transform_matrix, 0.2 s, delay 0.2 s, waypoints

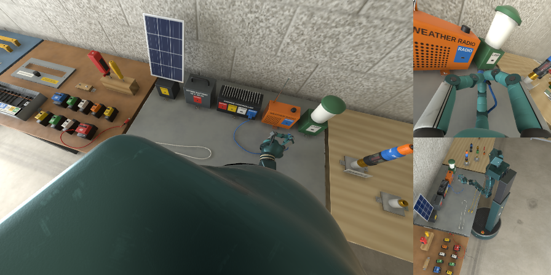R 563 -36 72, 97 -20 -15, -21 -98 -6, 1, tips 0 -4 147, 10 6 150, -10 6 150. Base. Head 41 64. Camera 76 41 720, 33 29 -90, 66 -75 0
matrix: 0.132 -0.211 0.969 0.563 -0.089 -0.976 -0.200 -0.036 0.987 -0.060 -0.147 0.072; gripper: 0.001; thumb: 0.000 -0.004 0.147; index: 0.010 0.006 0.150; middle: -0.010 0.006 0.150
base: 0.000 0.000 0.000
head: 0.723 1.120

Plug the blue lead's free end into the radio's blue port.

matrix: 0.075 -0.311 0.947 0.593 0.020 -0.949 -0.313 -0.011 0.997 0.042 -0.065 0.053; gripper: 0.011; thumb: 0.000 -0.003 0.147; index: -0.020 -0.004 0.128; middle: 0.019 -0.003 0.129
base: 0.000 0.000 -0.001
head: 0.714 1.120
